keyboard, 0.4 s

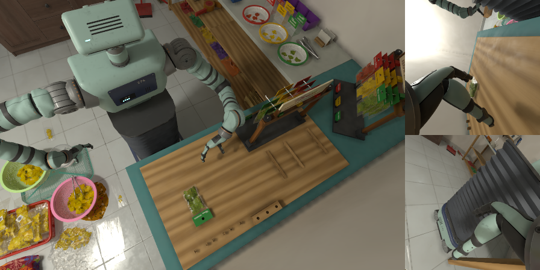R -596 1053 343, 0 100 -1, 49 1 87, 81, tips 13 -10 103, 18 89 104, 3 90 105. L 85 879 288, 8 86 -51, 92 14 38, 81, tips 13 13 102, 17 -88 105, 3 -92 104. Base. Camera 1749, 4 91 41, 100 -4 0

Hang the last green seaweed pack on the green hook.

L> a31 f7 s93 i14 j3
